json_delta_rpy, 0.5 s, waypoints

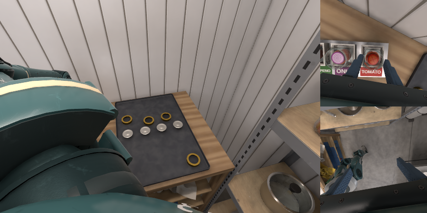R 113 -427 437, 0 0 -100, -34 -94 0, 110. L 128 797 102, 5 25 -97, 97 -23 -1, 50. Base. Head 50 42. Camera 83 64 633, 48 57 -67, 77 -64 0

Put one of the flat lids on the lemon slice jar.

{"right": {"position": {"x": 0.0, "y": 0.1, "z": -1.2}}, "left": {"position": {"x": 39.5, "y": -46.3, "z": 30.0}, "rotation": {"roll": -1.4, "pitch": 0.6, "yaw": 4.5}, "grip": 0.62}, "base": {"forward": -0.4, "left": 0.2, "turn_left": 0.0}, "head": {"pan": -0.1, "tilt": 0.0}}
